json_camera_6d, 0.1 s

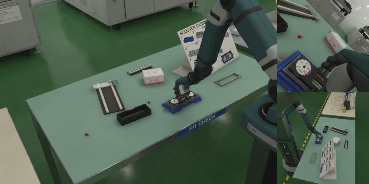R 219 23 1437, 7 81 58, -55 -46 70, 43, tips 15 17 125, 24 75 126, 7 75 126. Base. Camera 871, -7 -83 -56
{"arm": {"position": [0.219, 0.023, 1.437], "rotation": [-0.835, 0.366, -0.411, -0.546, -0.457, 0.702], "gripper": 0.043, "thumb": [0.015, 0.017, 0.125], "index": [0.024, 0.075, 0.126], "middle": [0.007, 0.075, 0.126]}, "base": [0.000, 0.000, 0.000]}

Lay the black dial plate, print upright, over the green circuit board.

{"arm": {"position": [0.219, 0.023, 1.437], "rotation": [-0.835, 0.366, -0.411, -0.546, -0.457, 0.702], "gripper": 0.028, "thumb": [0.016, 0.019, 0.125], "index": [0.023, 0.074, 0.126], "middle": [0.007, 0.073, 0.125]}, "base": [0.000, 0.000, 0.000]}
